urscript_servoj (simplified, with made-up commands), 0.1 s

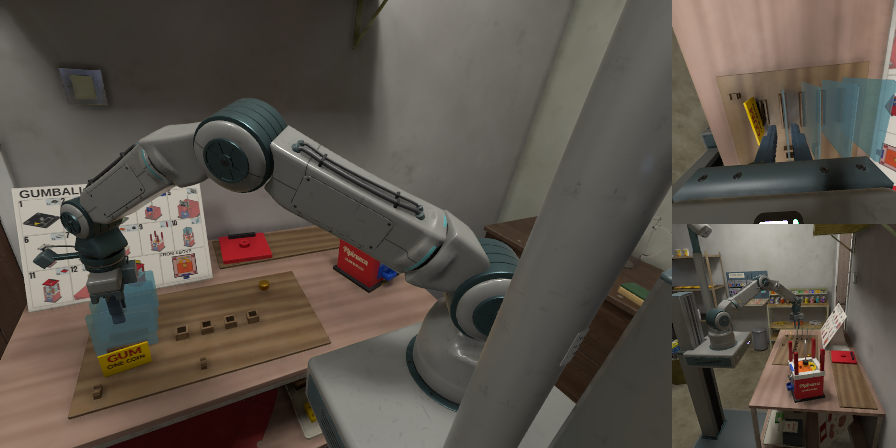R joints -57 60 -12 66 12 55 136, 471 506 112, 0 0 -100, 100 -3 0, 19. Torso joints 597. Base. Camera -167 377 615, 78 -43 -45, -44 -89 9
servoj([-1.0000, 1.0435, -0.2101, 1.1601, 0.2169, 0.9586, 2.3727])
rq_move(210)
set_torso([0.597])
set_base([0.000, 0.000, 0.0000])

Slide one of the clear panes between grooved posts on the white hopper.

servoj([-1.0012, 1.0433, -0.2104, 1.1623, 0.2169, 0.9574, 2.3735])
rq_move(255)
set_base([0.000, 0.000, -0.0002])
